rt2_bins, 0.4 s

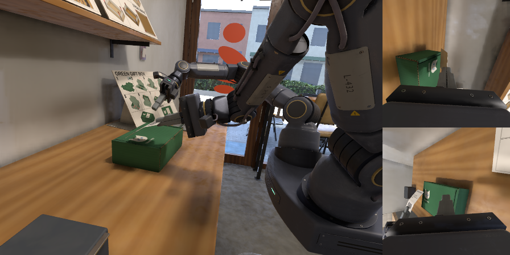R 631 -140 962, 28 69 -67, 20 -72 -66, 0. L 526 100 973, 95 -4 -32, 32 -1 95, 0. Base. Camera 355 634 1125, 15 -95 -28, -98 -18 9

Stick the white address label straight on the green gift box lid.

0 128 128 128 128 128 128 255 143 54 128 128 132 126 255 128 128 128
